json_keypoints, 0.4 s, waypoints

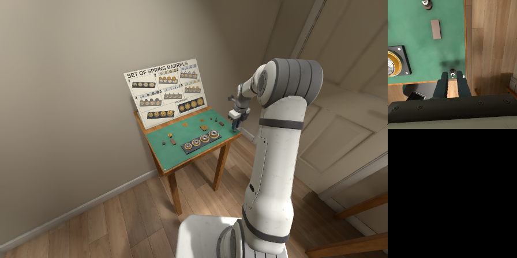R 613 -47 39, 0 0 -100, 58 -81 0, 17. Base. Camera 6 155 595, 72 5 -70, 6 -100 0
{"arm": {"points": [612.5, -46.5, 159.3, 602.2, -31.7, 39.3, 623.5, -61.4, 39.3]}, "base": [0.0, 0.0, 0.000]}

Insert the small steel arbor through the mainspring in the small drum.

{"arm": {"points": [612.3, -46.6, 156.0, 602.3, -31.7, 36.0, 623.6, -61.4, 36.1]}, "base": [0.1, 0.0, 0.000]}
